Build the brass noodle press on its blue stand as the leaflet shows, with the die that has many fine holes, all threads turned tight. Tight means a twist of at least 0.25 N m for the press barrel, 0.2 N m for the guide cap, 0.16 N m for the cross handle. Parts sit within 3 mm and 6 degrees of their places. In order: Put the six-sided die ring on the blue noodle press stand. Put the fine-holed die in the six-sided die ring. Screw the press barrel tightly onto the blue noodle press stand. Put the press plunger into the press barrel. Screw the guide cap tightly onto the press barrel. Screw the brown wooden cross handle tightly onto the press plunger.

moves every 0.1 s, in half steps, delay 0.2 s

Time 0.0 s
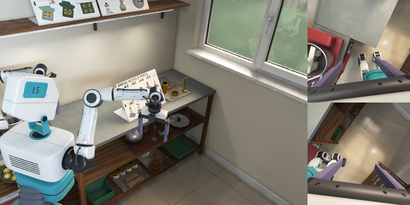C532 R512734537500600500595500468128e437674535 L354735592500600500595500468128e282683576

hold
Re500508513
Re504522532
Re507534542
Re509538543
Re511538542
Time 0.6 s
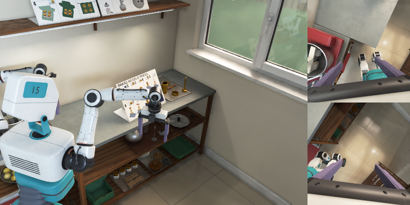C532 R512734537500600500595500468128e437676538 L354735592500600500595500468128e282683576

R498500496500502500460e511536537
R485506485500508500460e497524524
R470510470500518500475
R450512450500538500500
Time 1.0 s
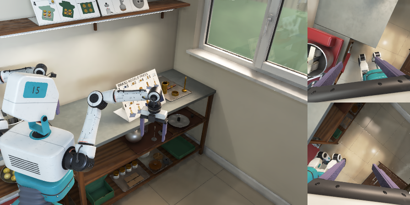C532 R511734537500600500594500467096e439684547 L354735592500600500595500468128e282683576

R434518433500558500500
R428522425499574503500
R425522420499584503500e486536533
R425522420498590501500e509556543
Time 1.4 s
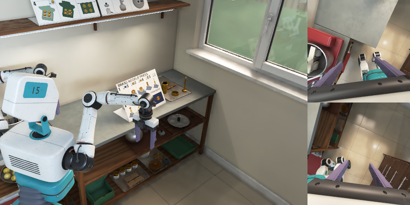C532 R500737525501600501578500437082e432687550 L354735592500600500595500468128e282683576

R424522423498592501500e519552535
R423524421499588503500
R423522421499582503500
R429520427497570504500
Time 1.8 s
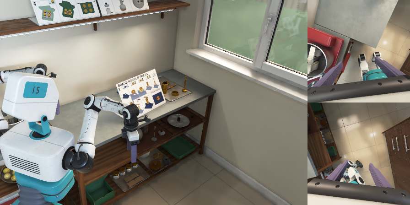C532 R483742507502600501521500402082e431696557 L354735592500600500595500468128e282683576

R439518437498554505500
R454514452497536504500
R469508467497522504500
R484504483
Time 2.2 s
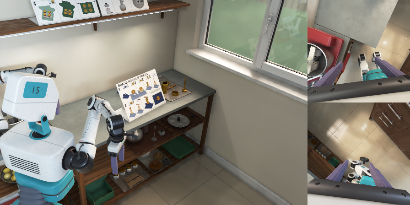C532 R469746493501600501474501403082e436697558 L354735592500600500595500468128e282683576

hold
hold
R500500500500500500500
hold
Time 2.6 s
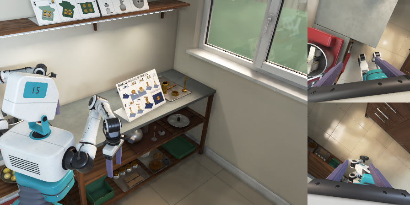C532 R466747490500600500468500405082e437697557 L354735592500600500595500468128e282683576

B500500496
B500500490
R502500499 B500500482
B500500475
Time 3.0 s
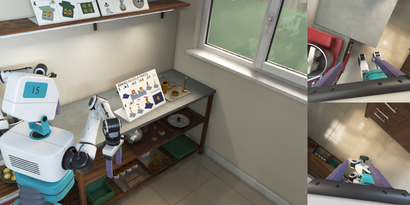C532 R466747489500600500467500406082e438697557 L355735592500600500594500467128e283683576

B500500468
R499500498 B500500462
B500500455
L502500499 B500500449
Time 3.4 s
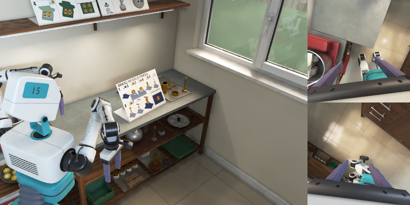C532 R465747481500600500459500409082e442697551 L363735593500600500591500459128e288683582

B500500444
B500500439
B500500434
L501500501 B500500429
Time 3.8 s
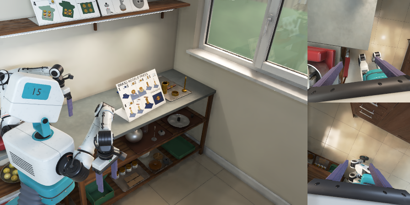C532 R460747465500600500445500416082e449696539 L378735592500600500584500445128e302683593

B500500426
R500500497 B500500423
B500500421
B500500419
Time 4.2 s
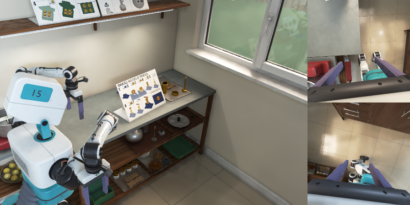C532 R450747445500600500428500431082e455696521 L398735588500600500569500428128e324683605

B500500418
B500500417
B500500418
B500500419
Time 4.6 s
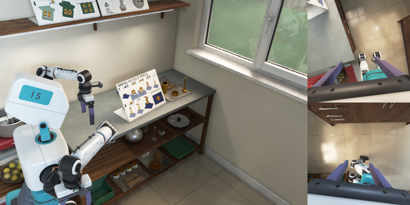C532 R434747426500600500413500451082e458696498 L419735577500600500549500413128e351683612

B500500420
B500500422
B500500425
B500500429
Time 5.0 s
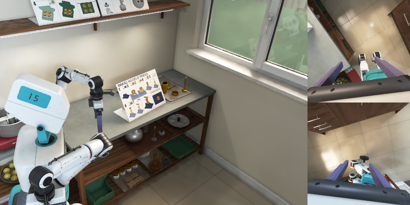C532 R414747411500600500404500474082e454696475 L437735562500600500526500403128e380683613

B500500433
B500500437
B500500442
R502500502 B500500448
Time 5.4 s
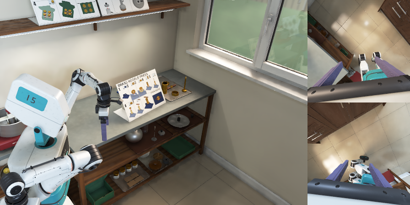C532 R393747403500600500400500495082e447696456 L448735545500600500505500400128e404683607

B500500454
B500500460
L498500501 B500500466
B500500473
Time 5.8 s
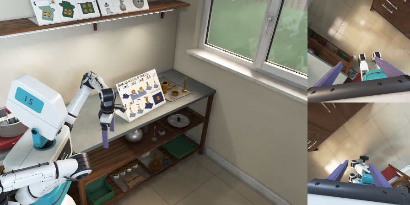C532 R379747401500600500401500511082e439696444 L454735532500600500489500401128e421683599

B500500480
B500500488
R502500499 L501500502 B500500495
B502500500
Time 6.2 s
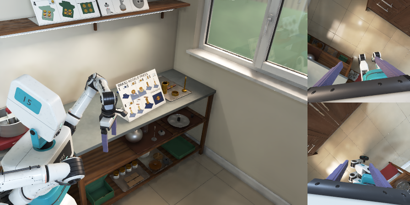C532 R371747400500600500402500518082e434696438 L456735525500600500482500402128e429683594

B505500503
B509500506
B513500508
B516500511
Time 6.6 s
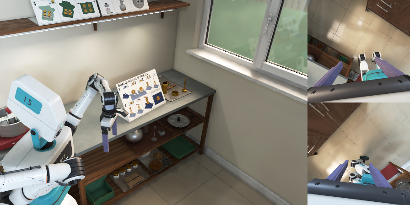C532 R373747400500600500402500518082e434697438 L457735526500600500482500402128e431683594

B520500513
B524500515
B527501518
B531501520
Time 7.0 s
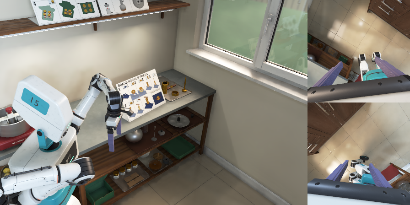C532 R384747398500600500401500514082e443697439 L464735527500600500486500401128e435683595

B534501522
B537501524
B541501527
B544501529
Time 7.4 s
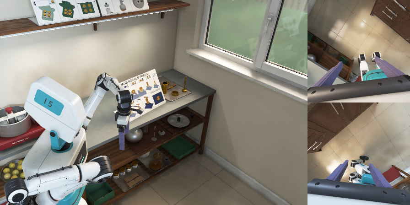C532 R404747398500600500400500508082e460697441 L476735531500600500492500400128e442683597

B547501530
B550501532
B553502534
L500500502 B555502536
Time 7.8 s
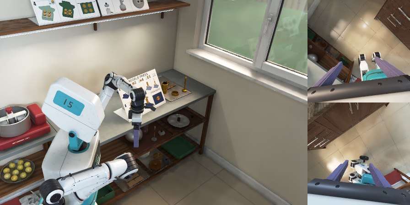C532 R433747399500600500400500499082e484697447 L493735538500600500501500400128e452683600

B557502538
B560502539
B563502540
R502500502 B565503542
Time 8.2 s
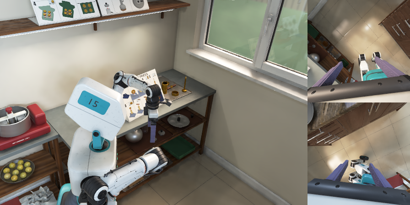C532 R469747403500600500401500488082e513697457 L512735549500600500512500401128e465683606

B566503544
B567503544
B569503545
B571503546
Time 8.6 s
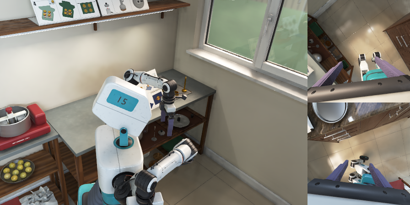C532 R509747414500600500403500475082e546697473 L533735564500600500525500403128e478683614

B572503547
B573503547
B574503548
B574503549
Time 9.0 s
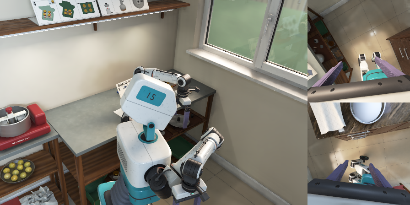C532 R551747432500600500408500461082e579697495 L553735584500600500539500408128e492683625

B574503549
B575503548
B575504548
B575504549
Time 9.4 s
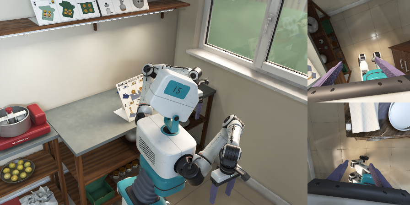C532 R592747456500600500415500448082e610697523 L572735607500600500552500415128e505683639

B574503549
B574503548
B573503547
B572503547
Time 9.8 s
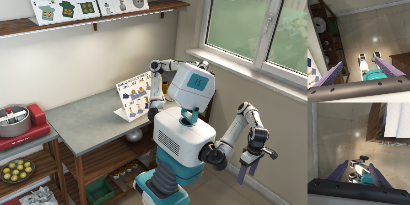C532 R629747487500600500423500436082e636697555 L586735633500600500564500423128e515683654

B571503547
B570503546
B568503544
B567503543
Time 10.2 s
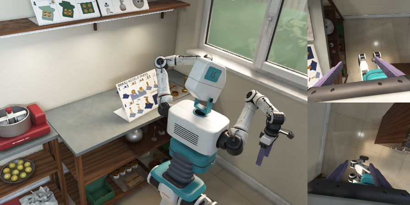C532 R660747521500600500434500425082e657697590 L596735659500600500575500433128e523683670

B565502542
B563502541
B560502540
B558502538
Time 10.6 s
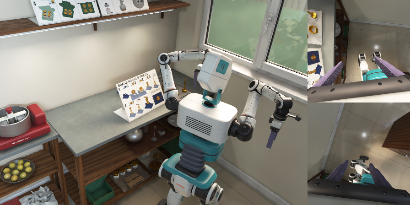C532 R684747557500600500444500417082e672697625 L602735685500600500583500444128e528683686

B556502536
B554502534
B551502533
B547501531
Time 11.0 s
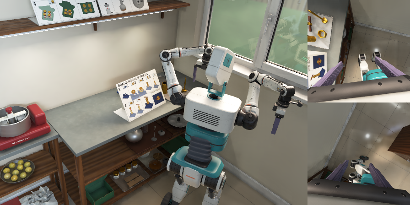C532 R700747590500600500454500411082e681697657 L605735708500600500589500454128e531683701

B544501529
B541501527
B539501525
B535501523
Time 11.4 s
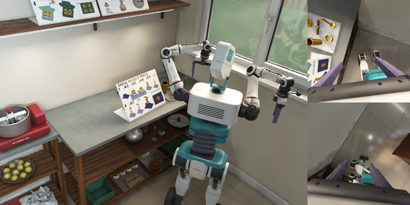C532 R711747618500600500462500407082e686697683 L605735726500600500593500462128e532683713

B532500521
B528500518
R501500497 L502500499 B525500516
B521501514
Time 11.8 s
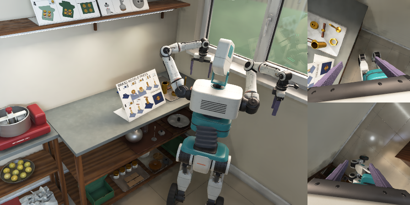C532 R717747639500600500469500405082e687697704 L603735740500600500595500469128e532683722

B517500511
B513500509
B510500507
B506500504
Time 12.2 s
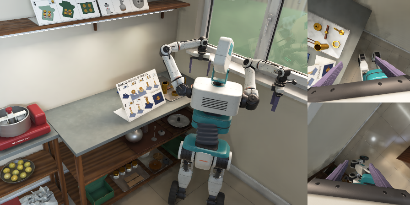C532 R720747651500600500473500404082e688697715 L603735747500600500596500473128e532683727

hold
hold
hold
hold
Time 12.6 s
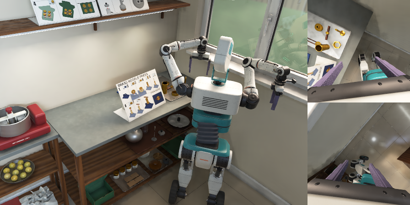C532 R720747654500600500474500404082e688697719 L602735749500600500596500474128e532683729

hold
R500498500 L500496500
R500488500e500488500 L500488500e500488500
R500476500e500474500 L500476500e500474500
R500464500e500464500 L500466500e500464500
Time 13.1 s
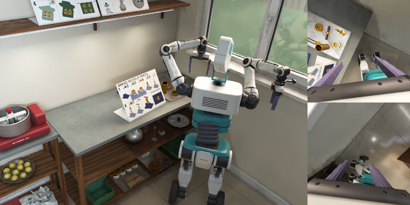C532 R720747654500600500474500404082e688697719 L602735749500600500596500474128e532683729

R500454500e499458498 L500456500e502460499
R500448500e499456498 L500448500e502458499
R500454500e500458500 L500454500e502458499
R500462500e500460500 L500460500e500460500
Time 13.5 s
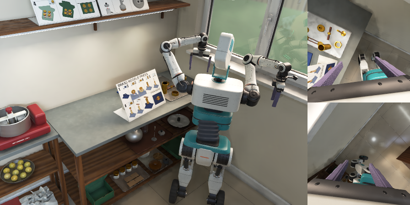C532 R720739654500600500474500404082e688689719 L602727749500600500596500474128e532676729

R500462500e500460500 L500462500e500460500
R500460500e500460500 L500460500e500460500
R499460498e500460500 L500460500e500460500
R500462500e500462500 L500462500e498462501
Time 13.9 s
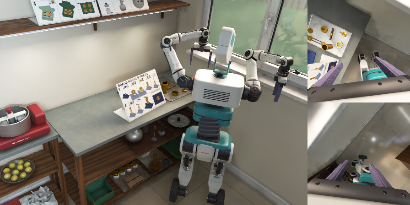C532 R720729654500600500474500404082e688680719 L602718749500600500596500474128e532667728

R500464500e501462502 L500464500e498462501
R500460500e500460500 L500460500e500460500
R500458500e500460500 L500458500e500460500
R500462500e500460500 L500462500e500460500
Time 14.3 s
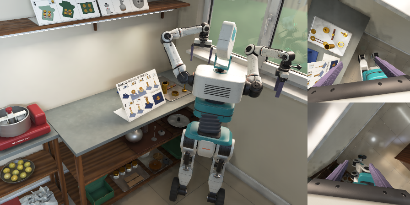C532 R720721654500600500474500404082e688671719 L602709749500600500596500474128e532658729

R500462500e500460500 L500462500e500460500
R500464500e501462502 L500464500e498460501
R500470500e502464504 L500470500e496462502
R500482500e501476502 L500482500e496474502
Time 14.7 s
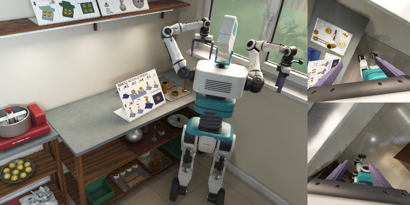C532 R720712654500600500474500404082e688662719 L602700749500600500596500474128e532649729

L500494500
hold
hold
hold
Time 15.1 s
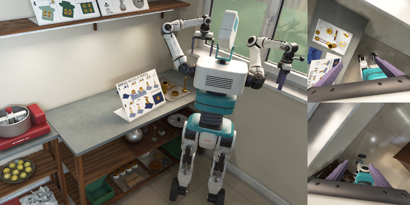C532 R720708654500600500474500404082e688657719 L602696749500600500596500474128e532644729

hold
hold
B500500504
R500500500 B500500509
B501500514
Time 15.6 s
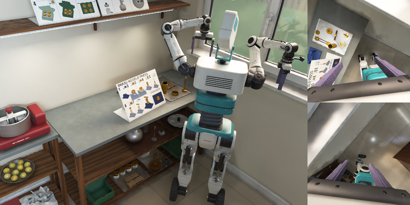C532 R720708654500600500474500404082e688657719 L602696749500600500596500474128e532644729

B501500519
B501500524
B502500529
L497500499 B502500534
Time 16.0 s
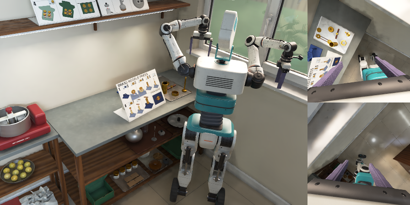C532 R721708659500600500479500402082e685657722 L598696748500600500598500478128e529644725

B502500538
B502500543
R500500500 B503500547
R501500502 B503500551
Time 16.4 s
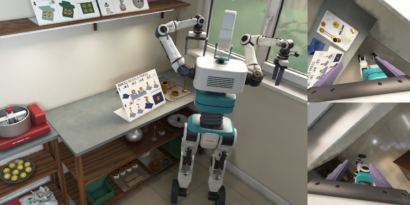C532 R720708671500600500489500401082e679657729 L588696746500600500599500489128e522644716

B503500556
B503500560
B503501563
B504501566
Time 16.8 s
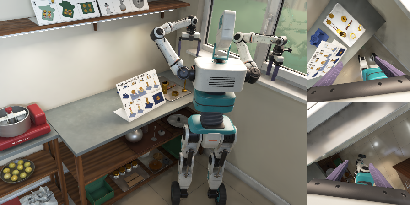C532 R717708688500600500506500400082e667657739 L574696741500600500600500506128e515644702

B504500569
B504500572
R500500500 B504500575
B504500577
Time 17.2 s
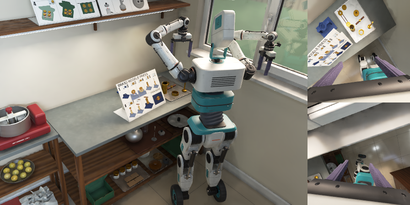C532 R709708709500600500526500403082e650657748 L558696731500600500597500526128e508644681

L498500500 B504500579
B505501581
B505501582
B504500583
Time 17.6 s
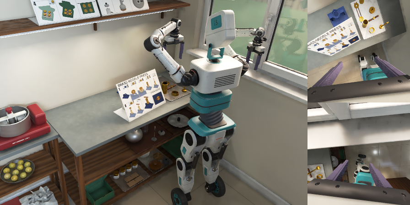C532 R694708731500600500548500412082e628658754 L543696716500600500588500548128e506644656

B504500584
B505500585
B505500585
B505501585
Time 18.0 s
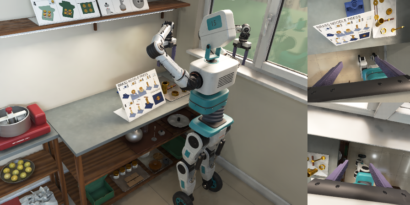C532 R673708749500600500569500428082e604658755 L531696696500600500572500569128e511644629

B505501585
B504500584
B504500583
B504500581
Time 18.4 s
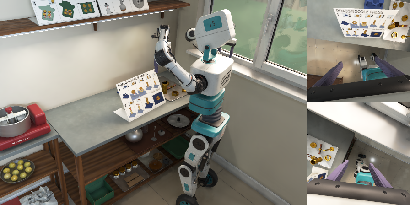C532 R648708762500600500586500448082e579658749 L524696674500600500552500586128e522644603

B505500580
B505500578
B504501576
B504501573
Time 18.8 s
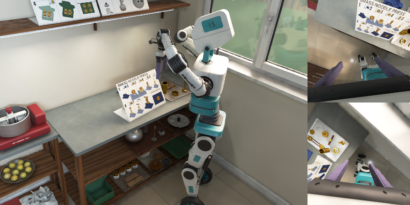C532 R621708767500600500596500471082e558658738 L523696651500600500529500596128e540644582

B504500570
B504500567
B503500564
B503500561
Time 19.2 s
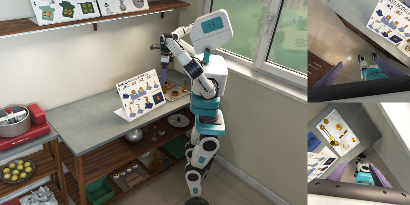C532 R597708767500600500600500493082e541658724 L527696632500600500507500600128e559644568

B503500557
B503500553
B503500549
B503500544
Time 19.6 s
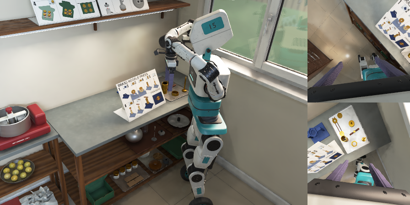C532 R578708762500600500599500511082e531658709 L534696617500600500489500599128e577644559

B502501540
L500500502 B502501536
R502500500 B502500531
B501499525
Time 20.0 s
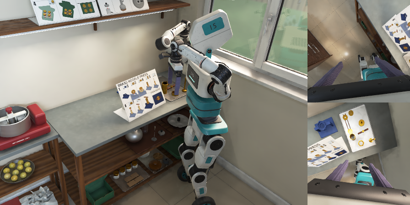C532 R565708756500600500597500525082e525658697 L540696606500600500476500597128e592644555

B501500520
B501500516
B501500511
R500500500 L498500500 B500500506
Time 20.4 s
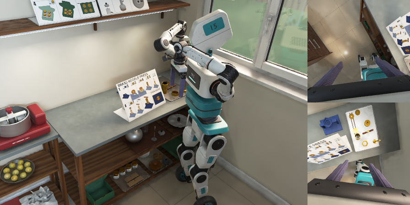C532 R558708753500600500595500532082e522657690 L545696602500600500468500595128e600644554

hold
hold
hold
hold
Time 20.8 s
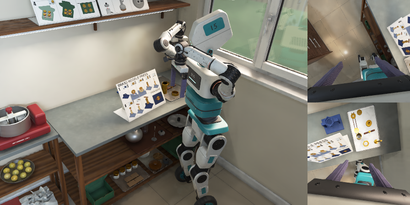C532 R557708752500600500594500533082e521657688 L545696601500600500467500594128e602644554

R501516506
R504534515500502500500
R507558528500506500500
R508576536500510500500
